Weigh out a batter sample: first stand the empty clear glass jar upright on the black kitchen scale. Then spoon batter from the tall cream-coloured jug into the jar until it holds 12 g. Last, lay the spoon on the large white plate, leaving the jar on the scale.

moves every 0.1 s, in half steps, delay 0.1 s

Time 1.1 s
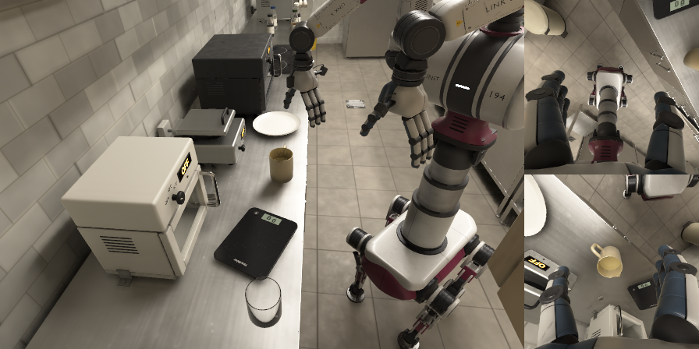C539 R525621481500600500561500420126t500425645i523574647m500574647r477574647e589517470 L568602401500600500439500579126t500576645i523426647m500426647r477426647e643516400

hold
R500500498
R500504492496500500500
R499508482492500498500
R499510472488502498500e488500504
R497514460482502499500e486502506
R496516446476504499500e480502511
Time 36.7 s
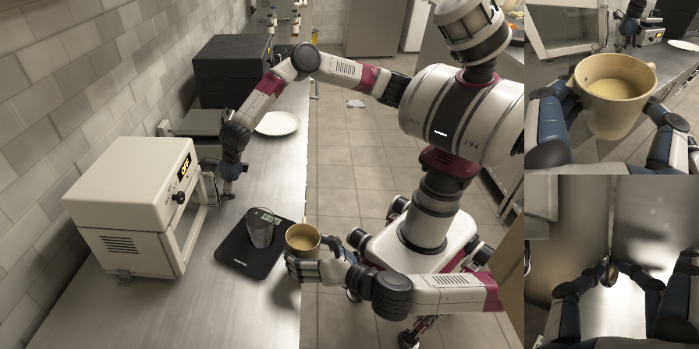C539 R460675447477597501492497600018t500481645i523598633m500516646r477598633e525586497 L515659373432524569572500570076t500549645i523457647m500456647r477455647e633647344

R558500500501512478500t500503501
R546500500501508484500t500503501
R530500501502506488500m500499500
R516502501t500501500m500498500
Rt500499500m500496500
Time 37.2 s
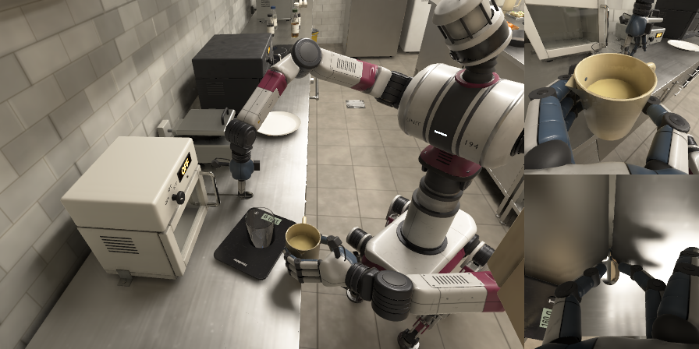C539 R473675447493600504501496600016t500483646i523598633m500518647r477598633e526584498 L515659373432524569572500570076t500549645i523457647m500456647r477455647e633647344

Rt500498499m500495499
Rt500497499m500494498
R500500500t500480500i500504496m500512500r500504496
R498492500500502500500t500480500i500502498m500518499r500502498
R492482500t500488499i500499501m500508498r500499501
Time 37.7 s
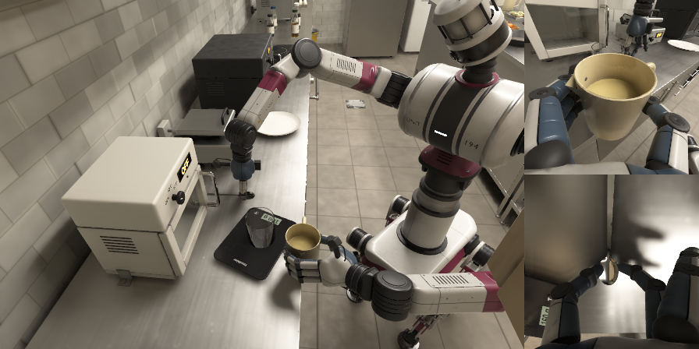C539 R474675447495600504502496600029t500474645i523598633m500521647r477598633e526584499 L515659373432524569572500570076t500549645i523457647m500456647r477455647e633647344

R478480503498506498500t500499498i500496503m500498497r500496503
R466484505496510496500i500495504r500495504
R460492505496512494500t500493494i500507494m500510491r500507494
R460496505496512494500t500497489m500507486
R466500505496510496500t500500486m500504488
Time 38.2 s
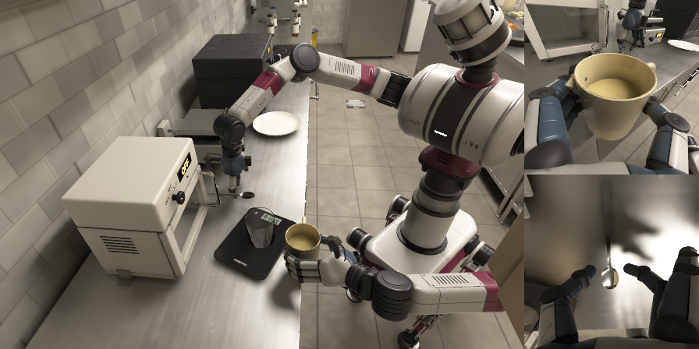C539 R467672448498600502509499600044t500466641i523598634m500528640r477598634e525587498 L515659373432524569572500570076t500549645i523457647m500456647r477455647e633647344

R472500505496508498500t500504490m500496494
R482500503t500504494m500493498
Rt500503498m500495500
Rt500504500m500495500
Rt500505501m500495500
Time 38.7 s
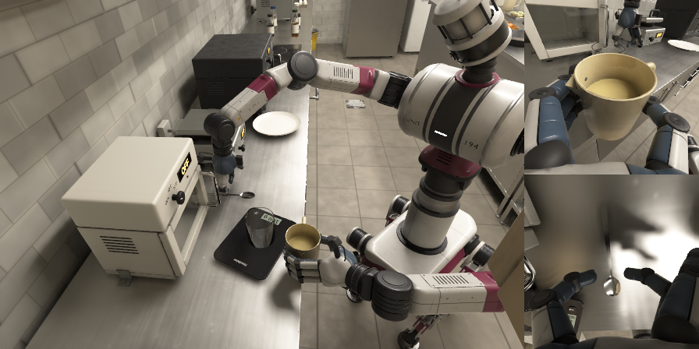C539 R461672449500600499514501599035t500471628i523603629m500524631r477603629e523592495 L515659373432524569572500570076t500549645i523457647m500456647r477455647e633647344

Rm500499500
Rt500505499i500499501m500496498r500499501
R502502500t500503500i500500499m500498500r500500499
R502516500t500504500
R502532500t500501499i500500499m500497499r500500499 Lm500516497
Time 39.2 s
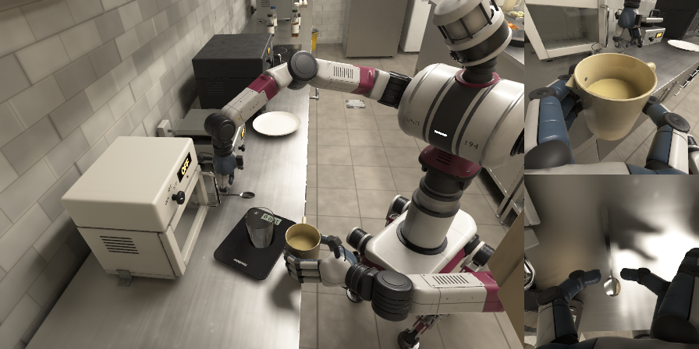C539 R462672449500600499514501599025t500477629i523601631m500519630r477601631e523592495 L515659373432524569572500570076t500549645i523457647m500456647r477455647e633647344

R502534498t500501500m500500501
R502526498t500501500i500503497m500497499r500503497
R502520500m500501501
R502514500i500506494
R500508500
